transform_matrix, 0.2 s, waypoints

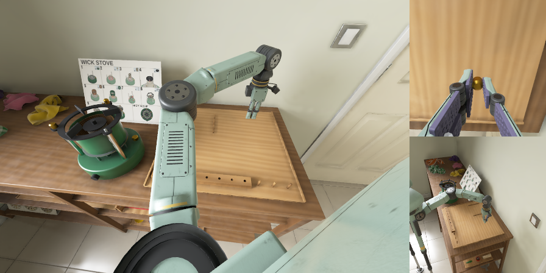R 610 -489 91, 1 -1 -100, 86 -51 1, 15. Base. Head -28 46. Camera 227 -38 506, 61 -33 -72, -47 -88 0
matrix: 0.513 0.859 0.010 0.610 0.859 -0.513 -0.012 -0.489 -0.005 0.015 -1.000 0.091; gripper: 0.015
base: 0.000 0.000 0.000
head: -0.488 0.804

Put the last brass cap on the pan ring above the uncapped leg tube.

matrix: 0.513 0.859 -0.002 0.614 0.859 -0.513 -0.004 -0.428 -0.004 0.000 -1.000 0.109; gripper: 0.008
